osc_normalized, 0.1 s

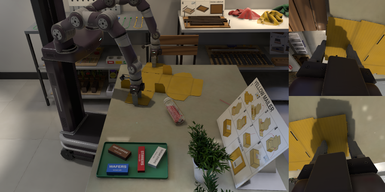R 496 -235 766, 0 6 -100, 0 -100 -6, 63. L 490 232 765, 0 -5 -100, 1 -100 5, 63. Base. Camera 890 -1396 1628, -24 79 -57, 96 27 -3

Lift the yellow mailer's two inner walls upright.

[-0.003, 0.002, 0.027, 0.000, 0.000, 0.000, -0.27, 0.000, -0.004, 0.030, 0.000, 0.000, 0.000, -0.28, 0.000, 0.000, 0.000]
